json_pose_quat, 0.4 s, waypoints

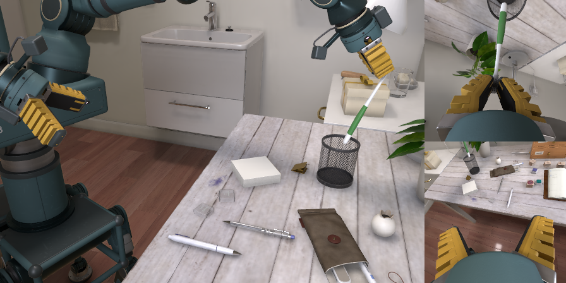R 497 -105 216, 57 54 -62, 66 -75 -5, 87. L 833 379 266, 50 37 -79, -59 81 0, 7. Camera 1023 -401 455, -56 70 -44, 78 62 1
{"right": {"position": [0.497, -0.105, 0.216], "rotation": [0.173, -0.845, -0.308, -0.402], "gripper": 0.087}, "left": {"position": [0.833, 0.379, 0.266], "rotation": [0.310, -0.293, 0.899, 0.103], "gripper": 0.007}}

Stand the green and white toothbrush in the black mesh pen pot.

{"left": {"position": [0.826, 0.374, 0.191], "rotation": [0.300, -0.288, 0.904, 0.097], "gripper": 0.005}}
